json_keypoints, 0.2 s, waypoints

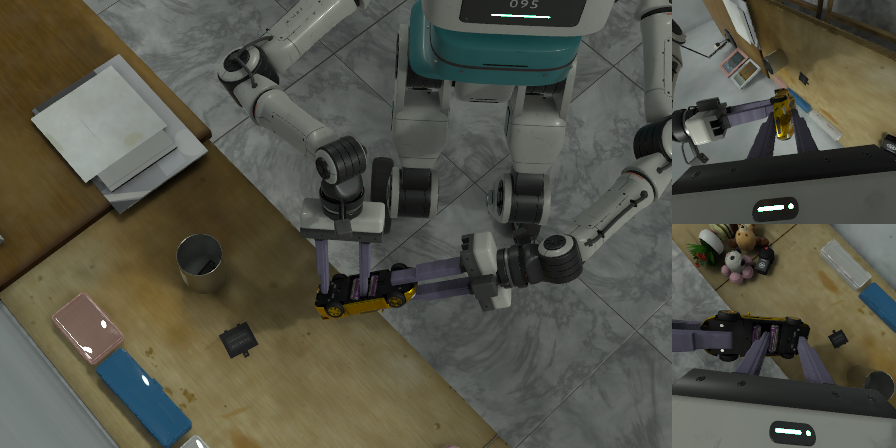R 588 -277 216, 40 5 -92, -6 -100 -8, 53. L 592 -181 234, 6 -92 -39, 39 38 -84, 28. Camera 1215 -263 1732, -44 -2 -90, -5 100 0
{"right": {"points": [540.5, -282.6, 325.5, 590.4, -240.6, 218.4, 586.1, -313.2, 212.7]}, "left": {"points": [585.2, -71.3, 281.3, 601.8, -172.4, 214.4, 583.0, -190.6, 254.2]}}

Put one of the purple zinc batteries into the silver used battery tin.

{"right": {"points": [538.9, -287.1, 328.6, 589.0, -247.1, 221.0, 584.1, -318.7, 216.1]}, "left": {"points": [586.2, -67.6, 282.1, 597.2, -174.0, 226.8, 589.3, -181.6, 243.5]}}
